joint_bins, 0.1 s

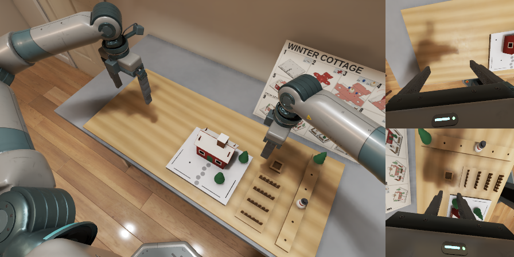R joints 99 12 -97 88 -82 85 -24, 614 23 117, 0 0 -100, -99 -15 0, 45. L joints 111 80 -98 116 99 -100 45, 458 487 178, 0 0 -100, 15 -99 0, 128. Torso joints 627. Base. Camera 212 -34 759, 39 38 -84, 67 -74 -2

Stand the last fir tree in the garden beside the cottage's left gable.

127 132 127 121 127 130 117 99 128 128 128 128 128 128 128 255 128 128 128 128
